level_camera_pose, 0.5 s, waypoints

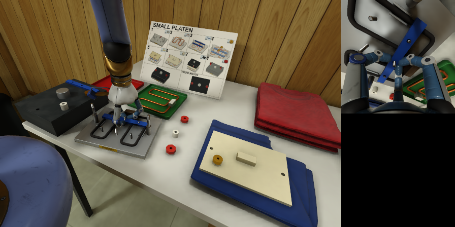R -131 394 474, 0 100 0, 24 -1 97, 12, tips 0 -23 133, 6 6 132, -9 6 131. Camera 416, 4 60 80, 100 -7 0
R467599368500600500524499597012t500500500i500500500m500500500

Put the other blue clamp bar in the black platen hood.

R467595368500600501525499597000t500507496i495494495m504496497
